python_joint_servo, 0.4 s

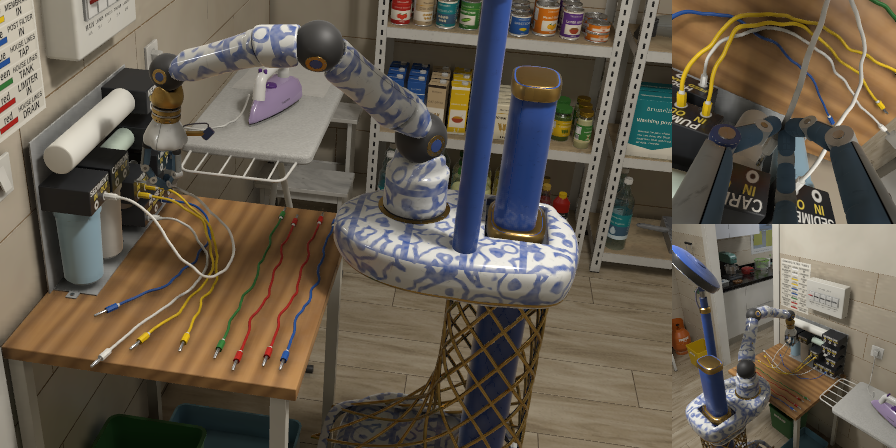R joints -43 44 -47 82 34 64 -95, 593 130 227, 8 0 -100, 6 100 0, 2, tips 0 -12 147, 8 5 145, -3 5 142. Torso joints 583. Base. Camera -39 1747 1075, 14 -87 -48, -98 -18 4
arm.servo_j([-0.757, 0.764, -0.822, 1.437, 0.590, 1.110, -1.659])
arm.gripper.move(0.002)
arm.move_thumb(0.000, -0.012, 0.147)
arm.move_index(0.008, 0.005, 0.145)
arm.move_middle(-0.003, 0.005, 0.142)
torso.move(0.583)
base.move(0.000, 0.000, 0.000)

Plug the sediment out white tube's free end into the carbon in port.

arm.servo_j([-0.712, 0.812, -0.792, 1.353, 0.604, 1.127, -1.667])
arm.gripper.move(0.000)
arm.move_thumb(0.000, -0.002, 0.142)
arm.move_index(0.000, 0.000, 0.140)
arm.move_middle(0.000, 0.000, 0.140)
